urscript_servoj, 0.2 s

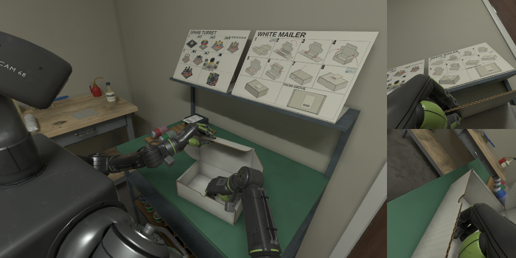R joints 33 37 -31 101 77 -80 -58, 462 -148 897, 16 4 -99, -2 100 3, 50, tips 8 2 125, 20 66 124, 4 68 126, -12 69 121, -21 38 55. L joints 43 18 -60 117 -33 -48 84, 525 -79 1133, 72 -57 -39, -48 -1 -88, 0, tips 18 -39 124, 22 -51 126, 4 -54 126, -14 -54 125, -29 -53 111. Torso joints 457. Base. Camera -3 -370 1501, 72 50 -48, 57 -82 -1
servoj([0.5779, 0.6471, -0.5478, 1.7635, 1.3409, -1.3941, -1.0172]) # right
rq_move(122) # right
set_thumb([0.008, 0.002, 0.125]) # right
set_index([0.020, 0.066, 0.124]) # right
set_middle([0.004, 0.068, 0.126]) # right
set_ring([-0.012, 0.069, 0.121]) # right
set_little([-0.021, 0.038, 0.055]) # right
servoj([0.7544, 0.3218, -1.0526, 2.0355, -0.5676, -0.8436, 1.4579]) # left
rq_move(255) # left
set_thumb([0.018, -0.039, 0.124]) # left
set_index([0.022, -0.051, 0.126]) # left
set_middle([0.004, -0.054, 0.126]) # left
set_ring([-0.014, -0.054, 0.125]) # left
set_little([-0.029, -0.053, 0.111]) # left
set_torso([0.457])
set_base([0.000, 0.000, 0.0000])

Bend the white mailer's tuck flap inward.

servoj([0.5609, 0.6433, -0.5548, 1.7331, 1.3340, -1.3806, -1.0463]) # right
rq_move(129) # right
set_thumb([0.010, 0.006, 0.125]) # right
set_index([0.020, 0.068, 0.125]) # right
set_little([-0.021, 0.037, 0.055]) # right
servoj([0.7894, 0.3140, -1.0491, 2.0416, -0.4548, -0.9032, 1.4290]) # left
rq_move(254) # left
set_thumb([0.017, -0.057, 0.116]) # left
set_index([0.020, -0.041, 0.121]) # left
set_middle([0.005, -0.047, 0.123]) # left
set_ring([-0.012, -0.045, 0.121]) # left
set_little([-0.027, -0.048, 0.109]) # left
